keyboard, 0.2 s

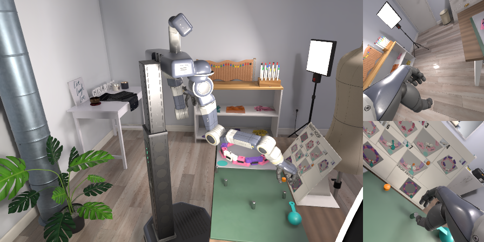R 474 746 992, 0 100 1, 100 0 -9, 30, tips 15 24 124, 24 69 125, 7 69 125, -10 40 66, -22 39 60. L 50 637 1883, 0 100 0, -91 0 -42, 49, tips 15 -15 124, 21 -79 125, 4 -79 125, -12 -79 122, -28 -81 109. Base. Camera 849, -2 38 93, 100 4 0

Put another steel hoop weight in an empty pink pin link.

R> f15 s6
